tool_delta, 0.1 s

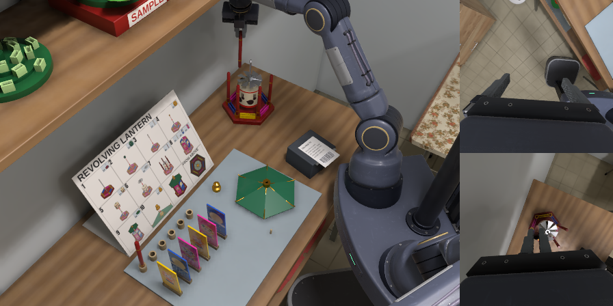R 47 945 1338, 4 96 27, 99 0 -12, 10. L 199 883 222, 0 100 0, -15 0 99, 110. Base. Camera 1257, 1 76 65, 100 -1 0

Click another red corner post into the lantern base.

R529506521500501502490 L500500500 B500500500
